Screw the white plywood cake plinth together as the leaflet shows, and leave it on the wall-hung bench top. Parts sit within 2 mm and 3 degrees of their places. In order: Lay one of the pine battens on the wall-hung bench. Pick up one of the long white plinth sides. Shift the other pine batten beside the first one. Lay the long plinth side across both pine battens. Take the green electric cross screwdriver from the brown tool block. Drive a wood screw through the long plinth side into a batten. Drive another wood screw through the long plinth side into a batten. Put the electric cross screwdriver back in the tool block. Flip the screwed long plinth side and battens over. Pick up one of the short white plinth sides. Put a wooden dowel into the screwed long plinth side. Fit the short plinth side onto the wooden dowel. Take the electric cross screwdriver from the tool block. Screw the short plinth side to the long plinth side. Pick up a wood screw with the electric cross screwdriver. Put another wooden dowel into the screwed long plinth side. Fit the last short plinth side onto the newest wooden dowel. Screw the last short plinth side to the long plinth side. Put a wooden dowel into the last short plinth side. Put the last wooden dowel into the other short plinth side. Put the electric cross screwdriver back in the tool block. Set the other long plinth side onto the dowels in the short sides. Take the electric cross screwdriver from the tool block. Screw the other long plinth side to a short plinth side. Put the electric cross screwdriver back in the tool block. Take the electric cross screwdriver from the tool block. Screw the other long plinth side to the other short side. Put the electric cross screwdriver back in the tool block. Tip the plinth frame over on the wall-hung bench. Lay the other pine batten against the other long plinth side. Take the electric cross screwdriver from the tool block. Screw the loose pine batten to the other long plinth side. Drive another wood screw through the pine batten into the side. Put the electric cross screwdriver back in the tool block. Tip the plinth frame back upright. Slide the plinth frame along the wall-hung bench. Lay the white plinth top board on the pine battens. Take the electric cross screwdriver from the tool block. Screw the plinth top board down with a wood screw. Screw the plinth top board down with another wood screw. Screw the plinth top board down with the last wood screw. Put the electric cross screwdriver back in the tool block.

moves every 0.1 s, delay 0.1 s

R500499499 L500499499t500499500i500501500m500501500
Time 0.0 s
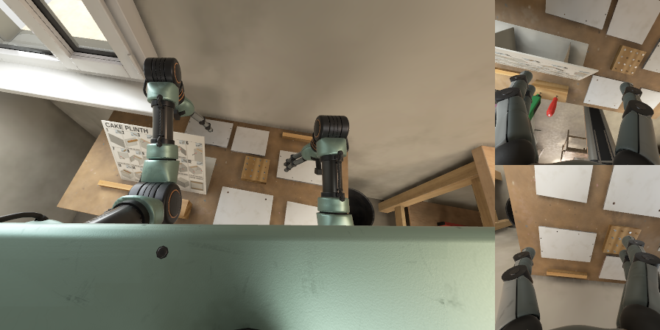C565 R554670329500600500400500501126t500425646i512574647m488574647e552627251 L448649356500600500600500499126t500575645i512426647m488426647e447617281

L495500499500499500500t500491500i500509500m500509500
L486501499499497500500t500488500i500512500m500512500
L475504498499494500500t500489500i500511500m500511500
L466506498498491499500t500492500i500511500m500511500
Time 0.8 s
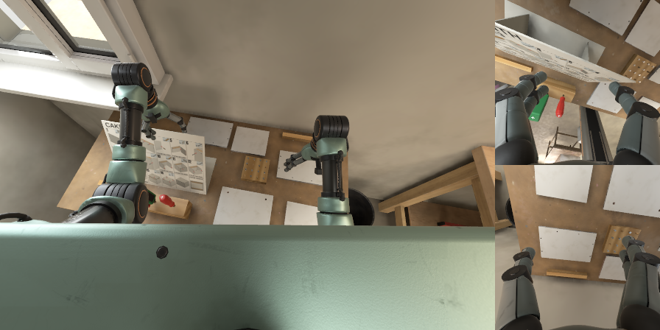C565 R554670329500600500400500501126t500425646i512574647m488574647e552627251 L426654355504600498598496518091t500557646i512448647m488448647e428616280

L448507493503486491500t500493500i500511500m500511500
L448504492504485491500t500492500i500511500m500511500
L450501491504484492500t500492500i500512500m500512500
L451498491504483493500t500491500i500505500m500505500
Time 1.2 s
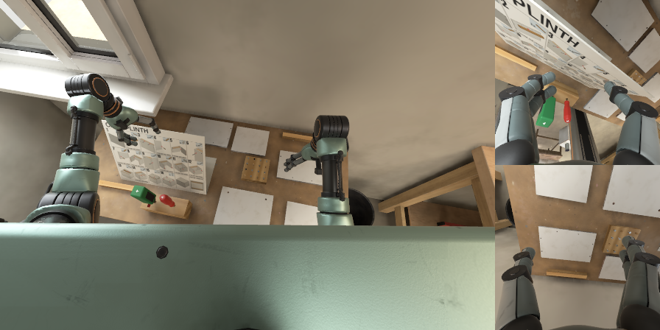C565 R554670329500600500400500501126t500425646i512574647m488574647e553627251 L404657353516599504591483538070t500549646i512461647m488461647e405612273

L452496490503483495500t500491500i500505500m500505500
L454495489503483496500t500491500i500504500m500504500
L454493488503482497500t500500499i500502500m500502500
L453492487502482498500t500488498i500512498m500512498
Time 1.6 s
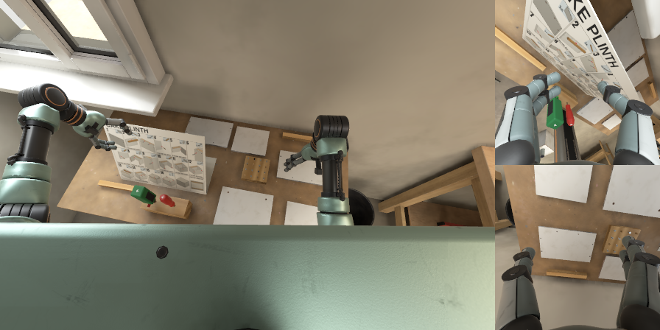C565 R554670329500600500400500501126t500425646i512574647m488574647e553627251 L380656349522596515575474561053t500538646i512468647m488468647e384601262

L453491486502482499500t500496500i500501500m500501500
L453490485501482500500t500495500
L453490484500482501500t500499500
L454490483499482502500t500499500i500498500m500498500
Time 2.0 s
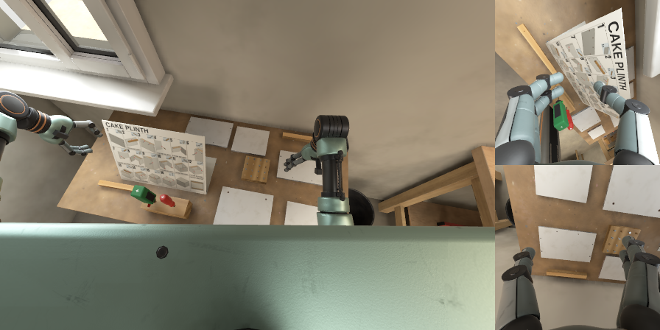C565 R554670329500600500400500501126t500425646i512574647m488574647e553627251 L360652343517596521556472578046t500533645i512470647m488470647e374590255

L453490481499482503500
L455489479499482503500
L457489478498483503500
L462490479497485503500
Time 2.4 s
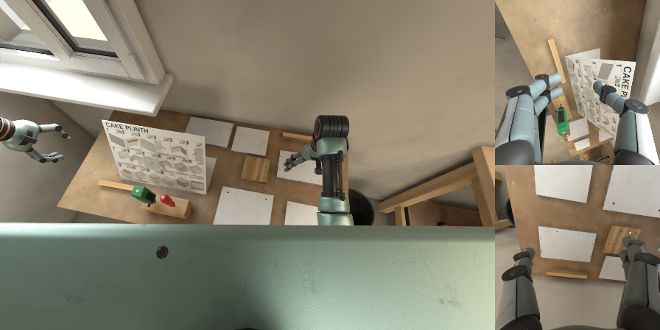C565 R554670329500600500400500501126t500425646i512574647m488574647e553627251 L342649336509597523537475590046t500532645i512469647m488469647e369582251

L467492481497487503500
L475493484498489502500
L482494487499492502500
L488495490499495501500
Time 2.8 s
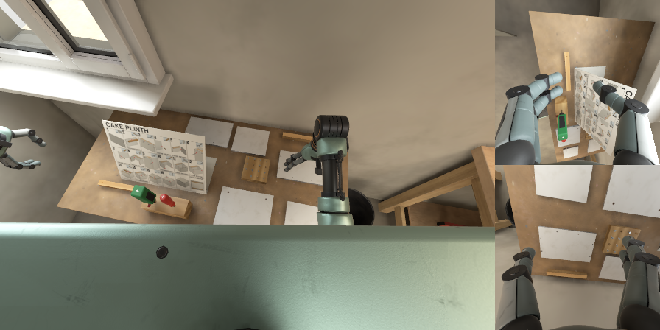C565 R554670330500600500400500501126t500425646i512574647m488574647e553627251 L327646329501598520520480596046t500532645i512469647m488469647e365574248

L494497493499497501500
hold
hold
hold
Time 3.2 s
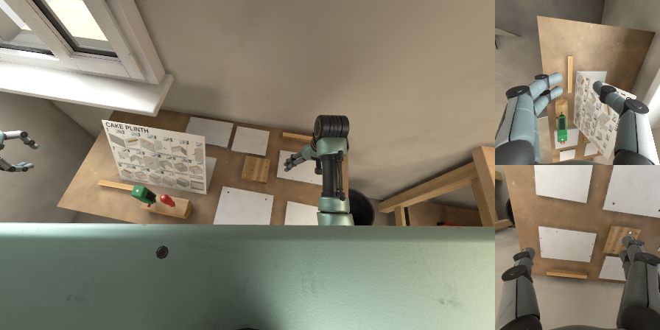C565 R554670330500600500400500501126t500425646i512574647m488574647e553627251 L325646327500598520517481597046t500532645i512469647m488469647e365573248

hold
hold
L503497497
hold
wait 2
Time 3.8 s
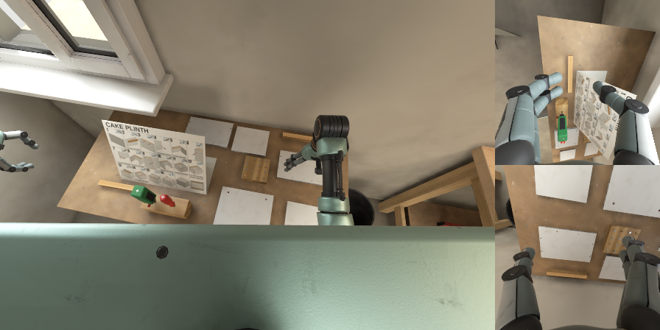C565 R554670330500600500400500501126t500425646i512574647m488574647e553627251 L326645327500598520517481597046t500532645i512469647m488469647e365572247

R501500499 L501499498
R501504499e499504501 L501503499e501507501
R501510499e499510501 L502509499e501513501
R501515499e499517501 L502515499e500518501
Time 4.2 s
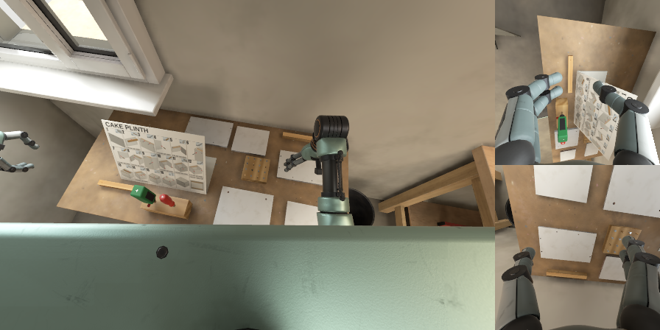C565 R554671330500600500400500501126t500425646i512574647m488574647e553627251 L326646327500598519517481597046t500532645i512469647m488469647e365572248

R501520499e499520500 L501519498e501522501
R501525499e500521500 L501524498e502526502
R501525499e500521500 L501523499e502527502
R501523499e500521500 L502522499e502526502
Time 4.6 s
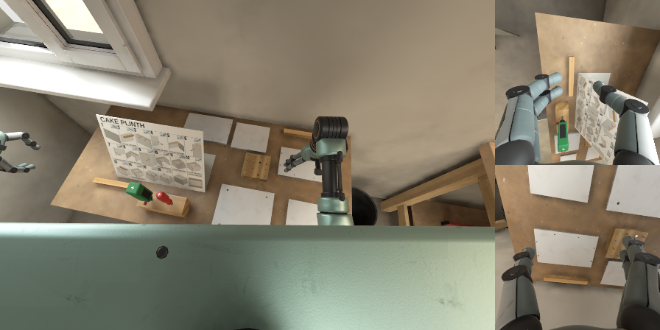C565 R554672330500600500400500501126t500425646i512574647m488574647e553626251 L326647327500598519517481597046t500532645i512469647m488469647e365572248

R501519499e499520500 L501518498e500521501
R501519499e499520500 L501518498e500521501
R501518499e499520501 L501517498e500521501
R501519499e500520501 L502519499e501522501
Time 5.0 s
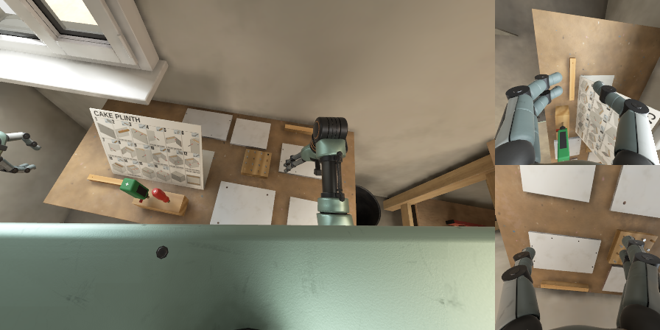C565 R554672330500600500400500501126t500425646i512574647m488574647e553626251 L326647327500598519517481597046t500532645i512469647m488469647e365573248

R501519499e500520501 L501518499e500521501
R501520499e500520500 L501518499e500521501
R501520499e499520500 L501518498e500521501
R501519499e499520501 L502519498e501522501
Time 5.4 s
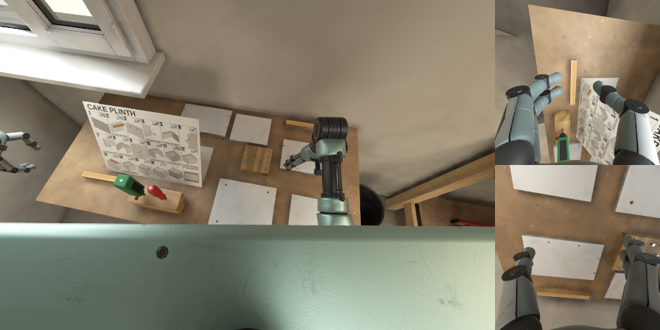C565 R554672330500600500400500501126t500425646i512574647m488574647e553626251 L326647327500598520517481597046t500532645i512469647m488469647e365573248

R501519499e499520501 L501518499e500521501
R501519499e500520501 L501518499e500521501
R501519499e500520501 L501518499e500522501
R501519499e499521501 L501519498e500522501
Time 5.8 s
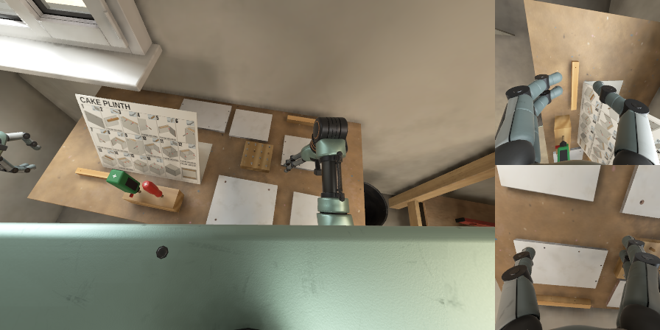C565 R554672330500600500400500501126t500425646i512574647m488574647e553626251 L326647327500598520517481597046t500532645i512469647m488469647e365573248

R501518499e499521501 L501518498e500521500
R501514499e499520502 L501513499e498516499
R501509499e499514502 L502507499e499511500
hold
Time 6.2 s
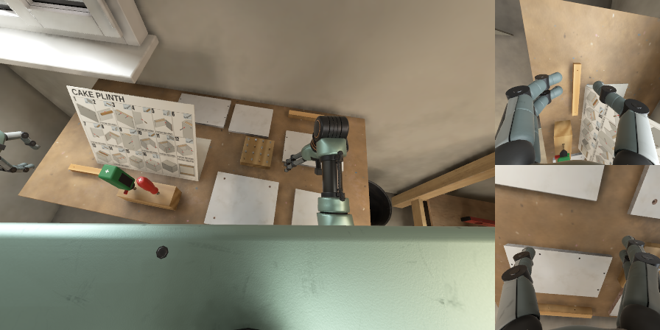C565 R554670329500600500400500501126t500425646i512574647m488574647e553627251 L326645327500598519517481597046t500532645i512469647m488469647e365572248

hold
hold
hold
L505505500499500500500
